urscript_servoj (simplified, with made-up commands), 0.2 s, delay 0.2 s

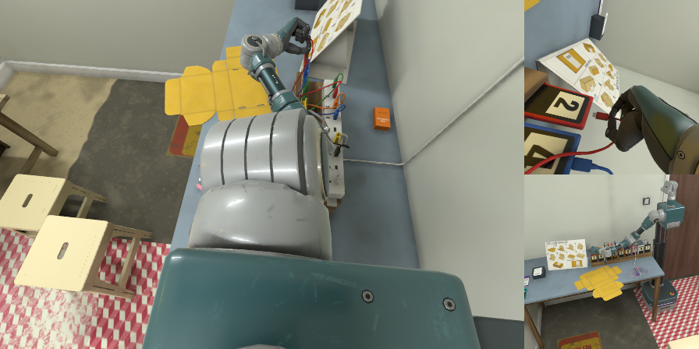R joints -19 35 62 73 -49 -79 13, -42 -783 995, -95 -10 -29, 5 -98 18, 0, tips 16 38 106, 19 51 108, 7 45 62, -10 43 55, -22 42 50. Torso joints 801. Base. Head -85 64. Camera 55 -68 1501, 4 -43 -90, -100 -9 0
servoj([-0.3347, 0.6035, 1.0772, 1.2735, -0.8539, -1.3707, 0.2300])
rq_move(255)
set_thumb([0.016, 0.038, 0.106])
set_index([0.019, 0.051, 0.108])
set_middle([0.007, 0.045, 0.062])
set_ring([-0.010, 0.043, 0.055])
set_little([-0.022, 0.042, 0.050])
set_torso([0.801])
set_base([0.000, 0.000, 0.0000])
set_head([-1.4831, 1.1164])

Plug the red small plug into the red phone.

servoj([-0.3500, 0.5845, 1.0601, 1.2805, -0.8990, -1.3448, 0.3082])
set_thumb([0.019, 0.046, 0.102])
set_index([0.021, 0.043, 0.103])
set_base([0.000, 0.000, 0.0001])
